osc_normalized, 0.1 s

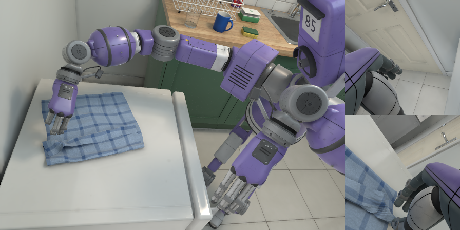R 640 -509 916, 35 -14 -92, 64 76 13, 17, tips 15 31 125, 24 63 126, 6 64 125, -10 40 66. L 531 -34 1069, 0 0 -100, -100 0 0, 96, tips 15 12 123, 21 -106 124, 4 -106 125, -13 -107 122. Camera 872 -68 1510, -64 -29 -71, -59 77 23

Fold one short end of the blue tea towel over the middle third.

[-0.011, 0.096, -0.014, 0.001, 0.037, 0.075, 0.87, 0.000, 0.000, 0.000, 0.000, 0.000, 0.000, 0.000, 0.000, 0.000, 0.000, 0.000, 0.000, 0.000, 0.000, 0.000, 0.000, 0.000, 0.000, -1.00, 0.000, 0.000, 0.000, 0.000, 0.000, 0.000, 0.000, 0.000, 0.000, 0.000, 0.000, 0.000]
